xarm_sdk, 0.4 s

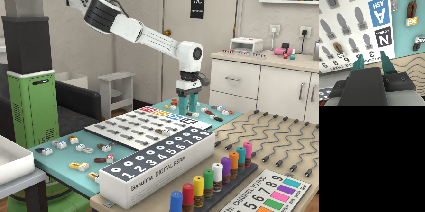R 814 124 78, 0 0 -100, 8 100 0, 50. Base. Camera 1502 -888 494, -60 73 -31, 77 64 2
arm.set_servo_cartesian([813.6, 123.7, 78.3, -179.9, 0.1, 175.5])
arm.set_gripper_position(454)
base.move(0.0, 0.0, 0.0)

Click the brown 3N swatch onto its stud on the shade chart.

arm.set_servo_cartesian([820.9, 215.4, 75.5, -180.3, 0.1, 171.6])
base.move(-0.1, 0.0, 0.0)
